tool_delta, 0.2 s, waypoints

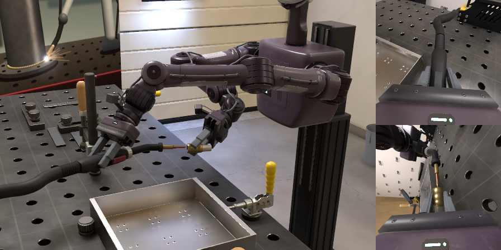R 28 550 1288, -58 33 -75, -9 88 46, 24. L -228 526 1141, -50 64 -59, -74 4 67, 40. Camera 647, 0 35 94, 100 -1 0

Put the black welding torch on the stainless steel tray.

R515500513500500500476 L502501498498502501490
